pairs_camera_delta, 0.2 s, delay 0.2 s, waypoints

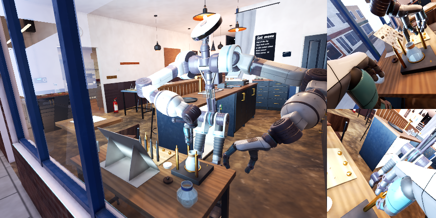R 163 210 1107, 5 96 26, 18 -27 95, 5, tips 20 43 153, 34 70 155, 9 68 154. L 339 261 786, -20 94 27, 96 25 -14, 68, tips 21 -14 153, 34 -102 155, 9 -102 154. Base. Camera 1338, -6 -97 -22

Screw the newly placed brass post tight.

R: position x=-2 y=+2 z=+2 rotation rx=+2.6 ry=+49.9 rz=+10.4 grip=-5 thumb thumb_x=+3 thumb_y=+18 thumb_z=-6 index index_x=-2 index_y=-11 index_z=-4 middle middle_x=-1 middle_y=-7 middle_z=-3 | L: position x=-1 y=-1 z=-1 rotation rx=-0.1 ry=+0.0 rz=+0.0 grip=+1 thumb thumb_x=+0 thumb_y=+0 thumb_z=+0 index index_x=+0 index_y=+0 index_z=+0 | base forward=+0 left=+0 turn_left=+0.0
